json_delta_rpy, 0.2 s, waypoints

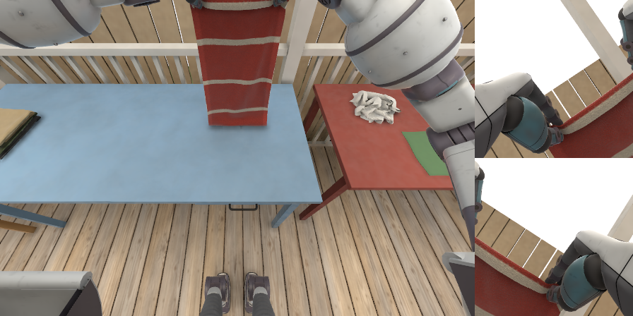R 794 -109 1321, 63 13 -77, 75 15 64, 0, tips 18 45 153, 30 64 155, 7 66 156. L 791 112 1318, 63 -12 -77, -75 15 -64, 0, tips 22 -44 154, 31 -65 155, 6 -61 155. Base. Head 0 58. Camera 135 0 1503, 53 0 -85, 0 -100 0

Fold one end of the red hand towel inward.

{"right": {"position": {"x": -0.4, "y": -0.1, "z": 0.5}, "thumb": {"thumb_x": 7.5, "thumb_y": 37.7, "thumb_z": -16.9}, "index": {"index_x": -1.4, "index_y": -27.0, "index_z": -13.0}, "middle": {"middle_x": -0.1, "middle_y": -14.9, "middle_z": -8.2}}, "left": {"position": {"x": -0.4, "y": 0.0, "z": 0.6}, "thumb": {"thumb_x": 4.1, "thumb_y": -37.7, "thumb_z": -16.6}, "index": {"index_x": -2.7, "index_y": 25.2, "index_z": -12.3}, "middle": {"middle_x": 1.1, "middle_y": 12.3, "middle_z": -6.8}}, "base": {"forward": -0.2, "left": 0.0, "turn_left": 0.0}, "head": {"pan": 0.1, "tilt": 0.0}}
